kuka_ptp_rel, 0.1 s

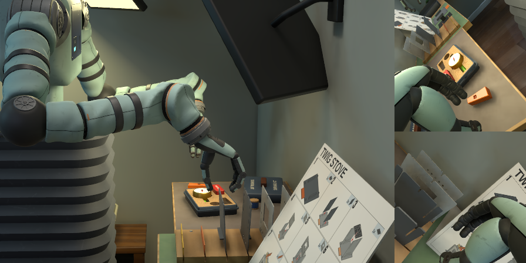R joints -1 58 -7 116 61 -74 50, 408 -380 174, 0 0 -100, 100 0 0, 33, tips 12 17 104, 18 62 105, 3 62 105. L joints 11 27 -10 100 95 -105 -30, 379 202 98, 0 0 -100, -12 99 0, 34, tips 13 -16 104, 18 -62 105, 4 -63 105. Torso joints 357. Camera 286 -1657 568, 6 98 -21, 100 -5 1

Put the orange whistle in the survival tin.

R: PTP_REL {A1 -2.64, A2 1.98, A3 2.61, A4 -2.20, A5 2.68, A6 3.55, A7 -4.60}
R: GRIP(32.9)
L: PTP_REL {A1 1.90, A2 -1.62, A3 -2.09, A4 -2.59, A5 -0.04, A6 -0.81, A7 -2.29}
